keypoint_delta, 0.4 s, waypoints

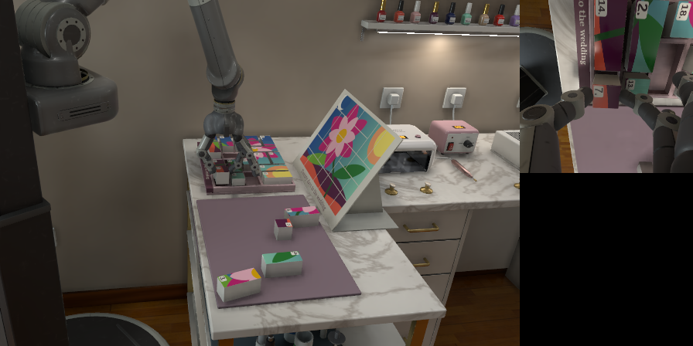R -70 638 1316, 0 100 1, 98 0 18, 33, tips 0 -29 175, 30 95 176, 0 27 178, -30 95 177. Base. Camera 717, 3 44 90, 100 -6 0

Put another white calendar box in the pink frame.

R501508501514499502485500496t500505498i500500500m500493498r500500500
